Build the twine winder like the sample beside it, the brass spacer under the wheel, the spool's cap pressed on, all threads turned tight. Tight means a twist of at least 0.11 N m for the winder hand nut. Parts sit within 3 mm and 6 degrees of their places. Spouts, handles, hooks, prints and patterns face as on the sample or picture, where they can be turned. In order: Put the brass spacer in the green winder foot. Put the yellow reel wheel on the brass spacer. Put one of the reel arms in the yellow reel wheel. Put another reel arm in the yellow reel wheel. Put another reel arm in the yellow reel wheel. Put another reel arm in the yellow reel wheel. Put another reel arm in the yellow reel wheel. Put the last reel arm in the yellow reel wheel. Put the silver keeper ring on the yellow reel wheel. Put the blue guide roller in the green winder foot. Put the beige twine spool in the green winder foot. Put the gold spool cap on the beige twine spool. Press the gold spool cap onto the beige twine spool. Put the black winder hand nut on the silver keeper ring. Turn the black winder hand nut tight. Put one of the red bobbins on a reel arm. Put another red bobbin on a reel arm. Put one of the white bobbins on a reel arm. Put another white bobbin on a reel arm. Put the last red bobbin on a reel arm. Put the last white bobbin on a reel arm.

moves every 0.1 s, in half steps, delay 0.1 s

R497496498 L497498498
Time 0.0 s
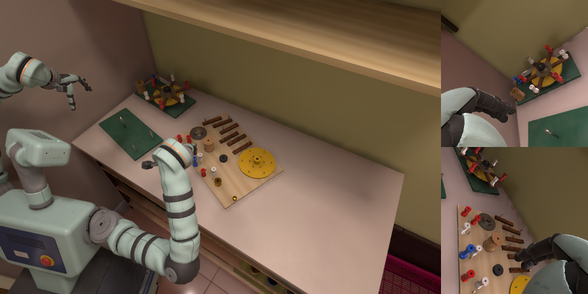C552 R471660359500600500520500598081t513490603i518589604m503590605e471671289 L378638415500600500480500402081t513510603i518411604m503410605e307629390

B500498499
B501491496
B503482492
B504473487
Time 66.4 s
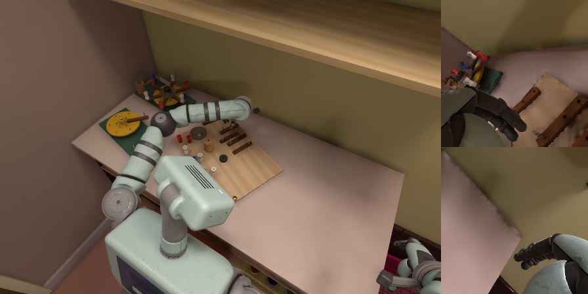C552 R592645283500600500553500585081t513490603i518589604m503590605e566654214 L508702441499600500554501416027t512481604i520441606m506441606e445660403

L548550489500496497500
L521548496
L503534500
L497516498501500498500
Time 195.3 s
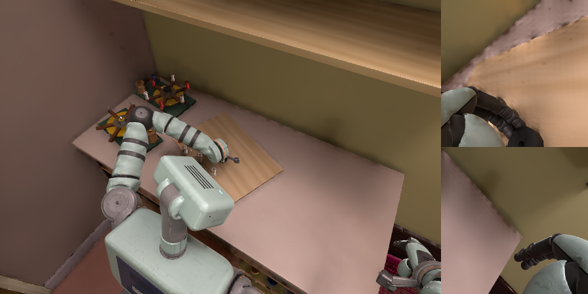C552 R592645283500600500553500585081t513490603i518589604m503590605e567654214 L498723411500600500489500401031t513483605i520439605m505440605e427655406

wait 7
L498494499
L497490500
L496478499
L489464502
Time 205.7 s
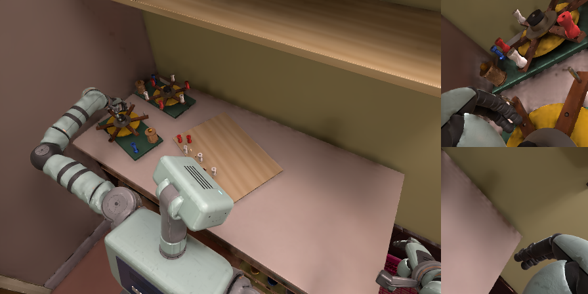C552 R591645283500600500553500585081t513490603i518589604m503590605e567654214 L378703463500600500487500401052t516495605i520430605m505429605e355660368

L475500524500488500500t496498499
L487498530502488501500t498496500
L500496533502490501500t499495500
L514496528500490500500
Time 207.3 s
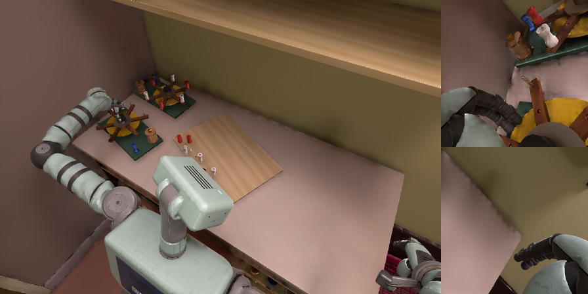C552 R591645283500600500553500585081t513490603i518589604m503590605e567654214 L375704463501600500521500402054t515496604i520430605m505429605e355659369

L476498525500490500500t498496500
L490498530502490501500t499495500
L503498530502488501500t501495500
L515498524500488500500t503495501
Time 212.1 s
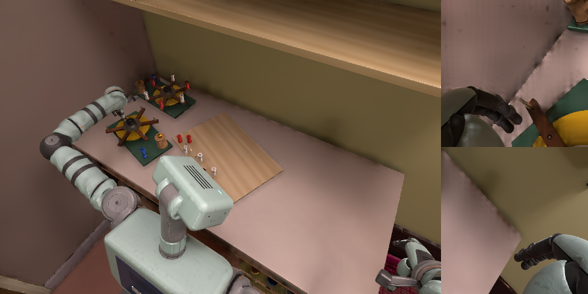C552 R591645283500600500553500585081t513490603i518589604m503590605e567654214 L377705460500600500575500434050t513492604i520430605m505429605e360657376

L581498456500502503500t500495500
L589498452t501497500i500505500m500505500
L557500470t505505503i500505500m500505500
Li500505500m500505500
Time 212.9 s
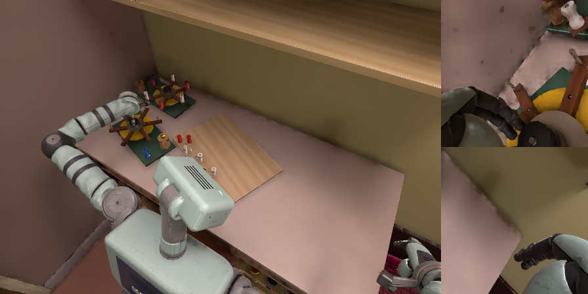C552 R592645283500600500553500585081t513490603i518589604m503590605e567654214 L391705452499600500574501433032t509485605i520440605m505440606e361657377

Li500504500m500506500
Li500504500m500506500
Li500504500m500506500
L500498500500506500500i500504500m500506500
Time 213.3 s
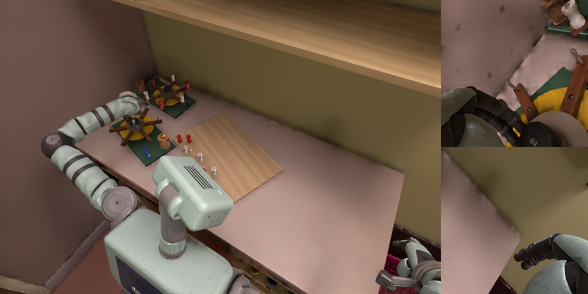C552 R591645283500600500553500585081t513490603i518589604m503590605e567654214 L391706452499600500574501433028t510486605i520445605m505446606e361657377

L500498500500514500500i500501500m500506500
L498498499500522500500i500499500m500506500
L498498499500530500500m500506500
L498498499500536500500t502492499i500504499m500502498
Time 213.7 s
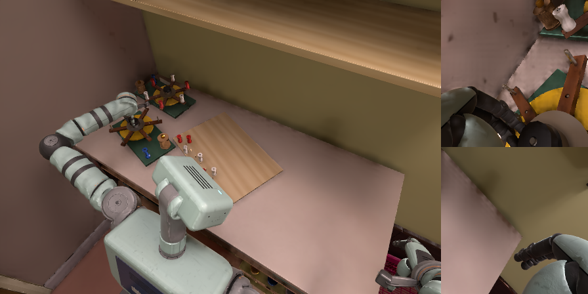C552 R591645283500600500553500585081t513490603i518589604m503590605e567654214 L391706452499600500567500426024t511486605i520446606m505454606e360657376

L500498497500538500500t502483497i499510497m500505496e481514478
L501496498501538498500t503474493i498514496m499508494
L501496498501536498500t502475492i497516494
L500496497500532500500t503476492i497519493m500507496
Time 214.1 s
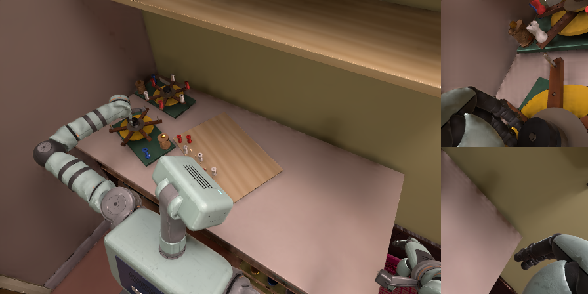C552 R591645283500600500553500585081t513490603i518589604m503590605e567654214 L390706453499600500543501410016t511480604i521445606m505459603e356660371

L500496497500526500500i497522493m500504499
L500496497500518500500t504478493i497524492m500502500
Lm500501501
L502496494498502499500t505482494i493523492m500502499
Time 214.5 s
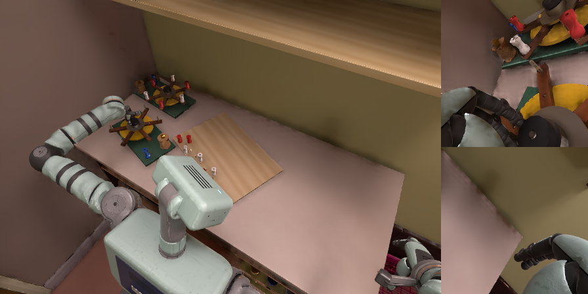C552 R591645284500600500553500585081t513490603i518589604m503590605e567654214 L390706453499600501525501403009t510476603i524443607m504465600e354661367

hold
Lt508484495i489524491
L502496494499506502500t509483494i491527490
L501498496499514502500
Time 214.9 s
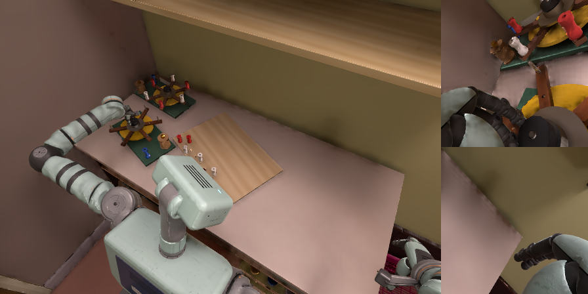C552 R591645284500600500553500585081t513490603i518589604m503590605e567654214 L390706453499600501524501403008t510475603i523442607m504466600e354661367

L501498496498522499500t507481493i495524492
L505498494498530499500
L503496492497536500500t507483494i492526490
L502498494497538500500
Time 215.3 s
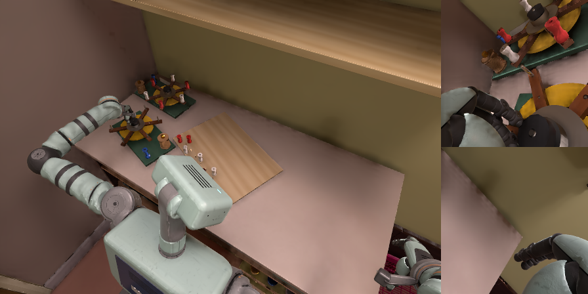C552 R591645284500600500553500585081t513490603i518589604m503590605e567654214 L390706453499600501507501400009t512476604i520441607m504467599e353662365

L504498495498540499500t504483494i496525491e497512498
L503496492500538500500t506483494i487526490
L500496493499532502500t507483494i487527489
L498498496497526500500i494527490
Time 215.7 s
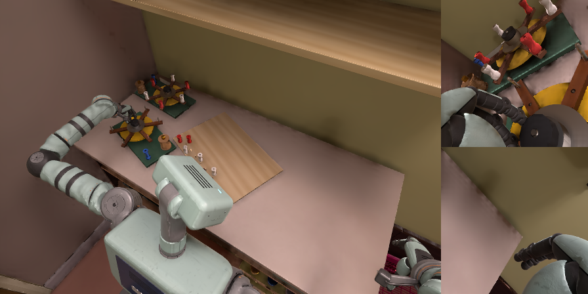C552 R591645284500600500553500585081t513490603i518589604m503590605e567654214 L391706453499600501478501402008t513476604i522442607m504467599e352664364

L502498497498520499500t501479492i500521493m500502500
Lt499480492i500519494
hold
Li499520493
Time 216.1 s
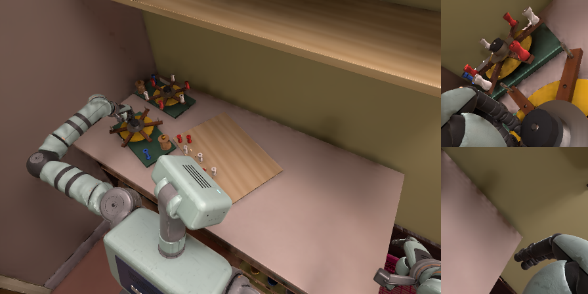C552 R591645284500600500553500585081t513490603i518589604m503590605e567654214 L390706453499600501465501406000t514470602i518447606m504469599e352664364

Lt501489496i498516494
L503494492
Lt500495499i499509497m500497501
Lt499510503i501495500m501483505
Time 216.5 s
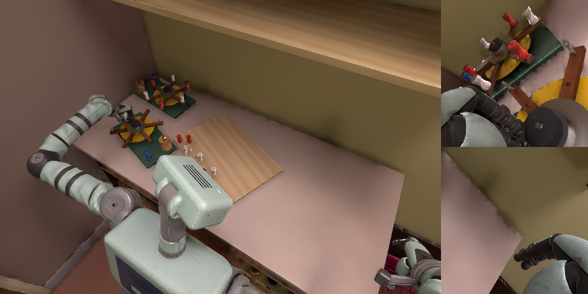C552 R591645284500600500553500585081t513490603i518589604m503590605e567654214 L390706453499600501465500406000t514460599i519456605m504468600e352664364

Lt499526505i502481501m501467506
Lt498532505i501476501m501465505
Li500478500
Li499487499m500489500
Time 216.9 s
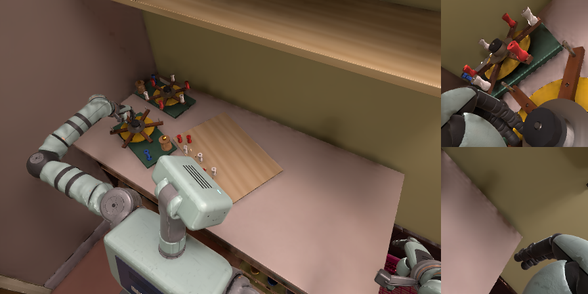C552 R591645283500600500553500585081t513490603i518589604m503590605e567654214 L390706453499600501465500406026t513479604i521441606m505441606e352664364

Li499495499
Li500499500
Li500501500
hold
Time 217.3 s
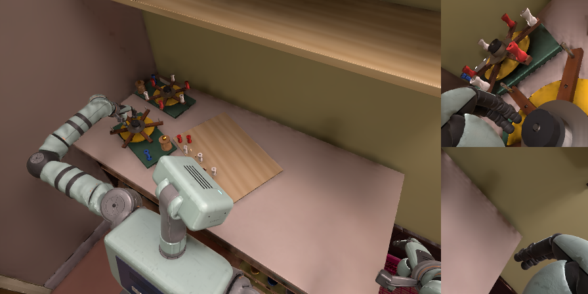C552 R591645283500600500553500585081t513490603i518589604m503590605e567654214 L391706452499600500465500406050t512492605i520429605m505430606e352664364

hold
hold
L500496497500494500500
L500496497500484500500
L498498499500468500500
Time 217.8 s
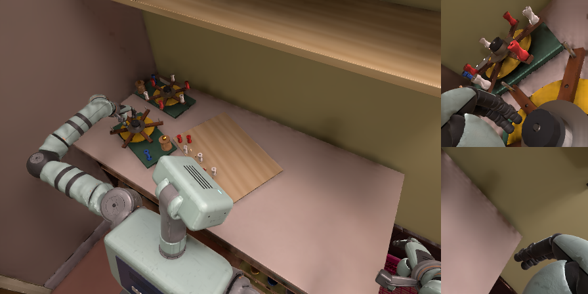C552 R591645283500600500553500585081t513490603i518589604m503590605e567654214 L391706452499600500467500406050t512492605i520429605m505430606e352664364

L500498500500452500500
L501496498502440501500e508492513
L501496498503432500500
L500496497501428498500
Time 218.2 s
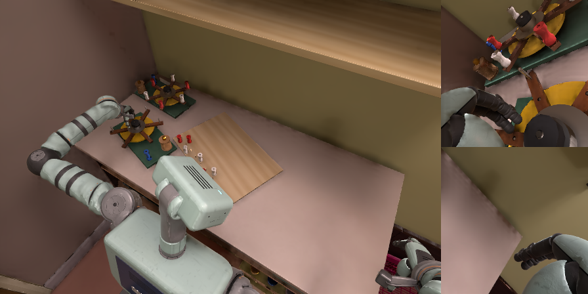C552 R591645283500600500553500585081t513490603i518589604m503590605e567654214 L391706452499600500507500400050t512492605i520429605m505430606e353662365

L500498497500428500500
L500496500500432500500
L500496500500438500500
L501498498502450501500
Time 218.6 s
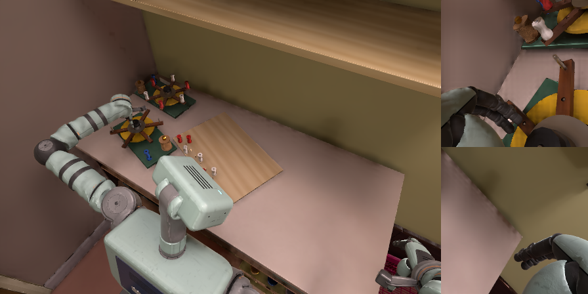C552 R591645283500600500553500585081t513490603i518589604m503590605e567654214 L390706452499600500557500418052t510494605i520429605m505430606e357658372

L501496498502464501500t504497500
L500498500501478498500t506495500
Lt507494500
L499498502498498499500t508492500
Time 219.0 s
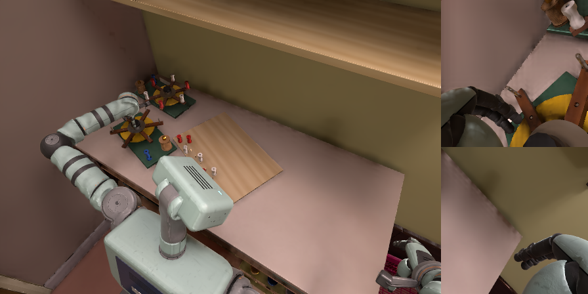C552 R591645283500600500553500585081t513490603i518589604m503590605e567654214 L391706452499600501574501433055t508497604i520429605m505430606e361657377

Lt508491500
Lt509490500
L500496503t505497501i500505500m500506500
Lt504499501
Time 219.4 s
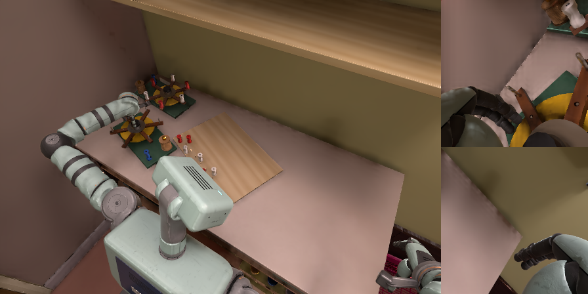C552 R591645283500600500553500585081t513490603i518589604m503590605e567654214 L391706452499600500574501433054t509497604i520429605m505430606e361657377

Li500505500
Lt504499500i500505500m500506499
Lt504499500i500505500m500506499
Li500505500m500506500
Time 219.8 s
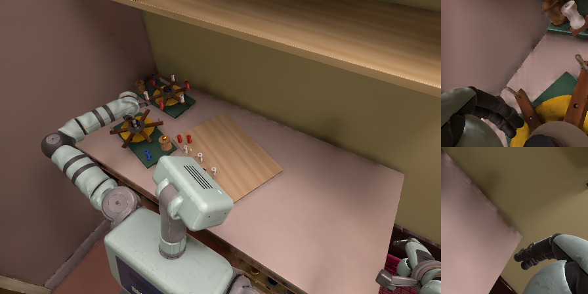C552 R591645283500600500553500585081t513490603i518589604m503590605e567654214 L391706452499600500574501433051t510500604i520436605m505438605e361657377

Li500505500m500505500
Li500505500m500505500
Li500505500m500505500
Li500505500m500505500
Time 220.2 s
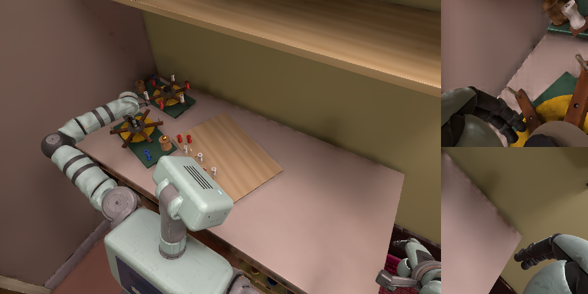C552 R591645283500600500553500585081t513490603i518589604m503590605e567654214 L391706452499600500574501433044t510500604i520442605m505444605e361657377

Li500505500m500505500
Li500505500m500505500
Li500505500m500505500
Li500505500m500505500
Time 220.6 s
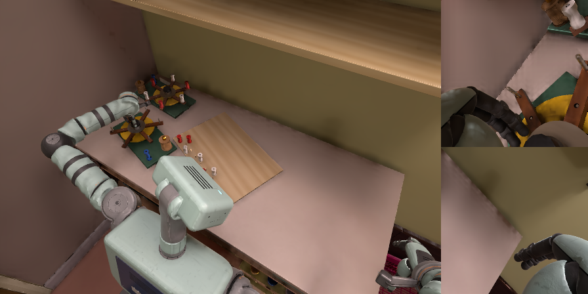C552 R591645283500600500553500585081t513490603i518589604m503590605e567654214 L391706452499600500574501433039t510500604i520448605m505450605e361657377

Li500505500m500505500
Li500506500m500505500
Li500506500m500504500
Lt502495500i500502499m500501499
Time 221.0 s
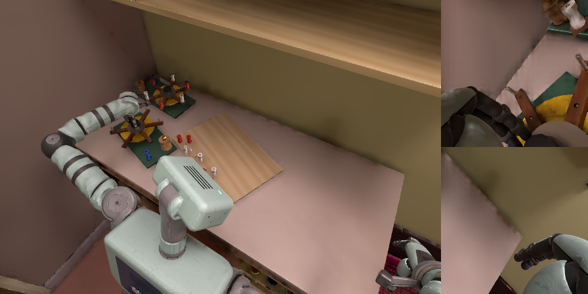C552 R591645283500600500553500585081t513490603i518589604m503590605e567654214 L391706452499600500574501433033t510500604i520454606m505456606e361657377

Lt502487501i499503498m500503498
Lt503477499i498506496m499507495
Lt504470497i498509495m499509494
Li498508496
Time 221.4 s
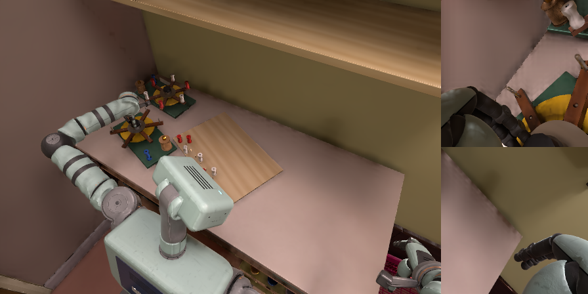C552 R592645283500600500553500585081t513490603i518589604m503590605e567654214 L391705452499600500574501433024t508496604i519458604m504462602e361657377

Lt508471496i497513496m500507498
Li496513495
Lt510473496i497514494
hold
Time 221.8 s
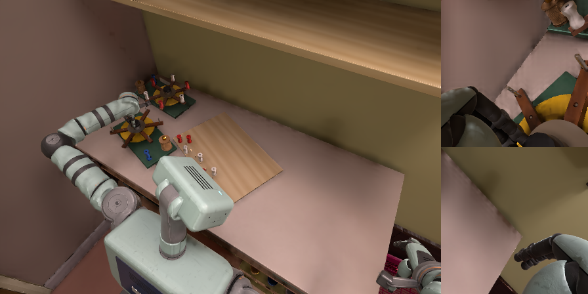C552 R592645283500600500553500585081t513490603i518589604m503590605e567654214 L391705452499600500574501433018t506493604i517459605m504467601e361657377

Lt511472496
hold
Lt512473496
hold
Lt513473496
hold
L499498502498504499500t514473495i495513493m499504497
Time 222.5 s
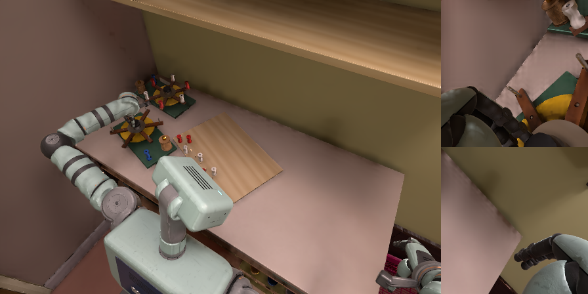C552 R591645283500600500553500585081t513490603i518589604m503590605e567654214 L391705452499600500574501433017t506493604i521459605m504467601e361657377

L499498502498514499500
L500498503500524497500t514473495i495514493
L499498502500530497500
L499498502500534500500
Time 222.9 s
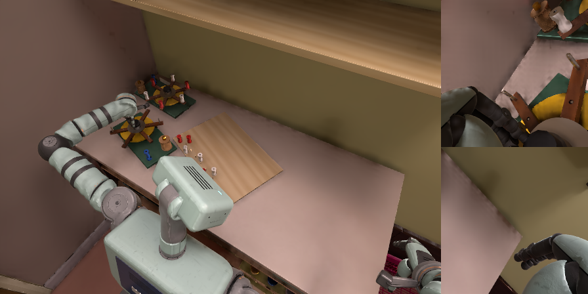C552 R591645283500600500553500585081t513490603i518589604m503590605e567654214 L391705452499600500564501423017t510493604i519458605m504468600e360657375

L498498503498538499500t509473496i496516492m500501499
L499498502498538499500e484514481
L497498500500536497500t506474496m500499501
L497498500500534497500
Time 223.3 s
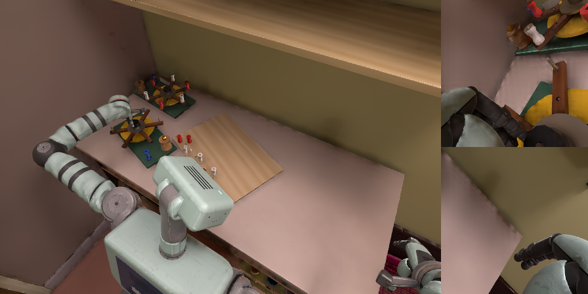C552 R592645283499600500553500585081t513490603i518589604m503590605e567654214 L391705452498600500541501409016t515492604i519456606m504470599e356659371

L498498499500528500500t502476496
L497500498500518500500
L497500498498508499500t499477496
hold
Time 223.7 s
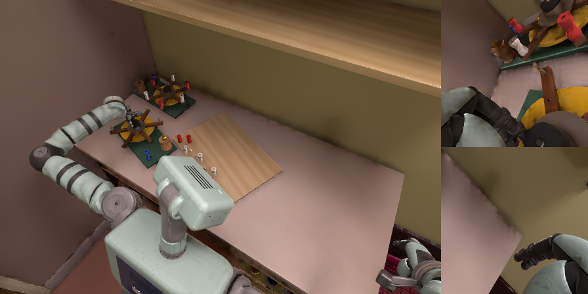C552 R592645283500600500553500585081t513490603i518589604m503590605e567654214 L391705453499600501524501403016t517491604i519455606m504470599e354660368

Lt498477496
hold
L497498498498506499500t497477496
L497500498498516499500
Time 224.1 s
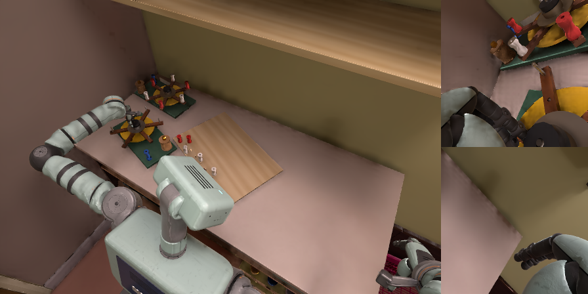C552 R592645283500600500553500585081t513490603i518589604m503590605e567654214 L391705453499600501524501403016t516491604i519455606m504470599e354660367

L495500496500524500500
L495500496500532500500t498479496
L498500496498536499500t502474493i496516493m500503500
L504496495498538499500t502484495i498507496m500499500
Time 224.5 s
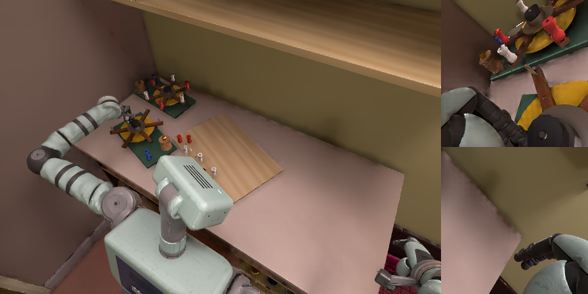C552 R591645284500600500553500585081t513490603i518589604m503590605e567654214 L390706453498600500504500400000t513474602i517466602m504469600e353661365

L506494495500540500500i499504497e495512496
L511494496501538498500t502486495i498504497e497514500
L511494496500534497500t502486495i498503498
L508494496498530499500t502486495i499505498
